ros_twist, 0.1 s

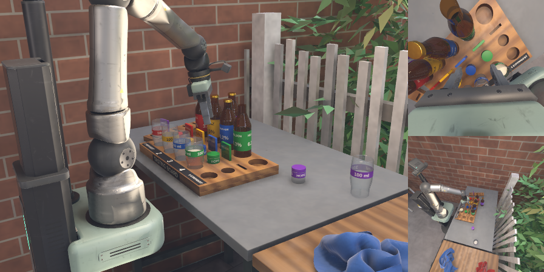R 400 141 164, 13 -11 -99, -60 -80 0, 66. Base. Camera -235 -951 522, 47 83 -32, 86 -50 -3

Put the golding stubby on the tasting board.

twist: {linear: {x: 0.021, y: -0.001, z: -0.014}, angular: {x: 0.00, y: 0.00, z: 0.00}}
gripper: {position: 0.066}
cmd_vel: {linear: {x: 0.000, y: 0.000}, angular: {z: 0.00}}
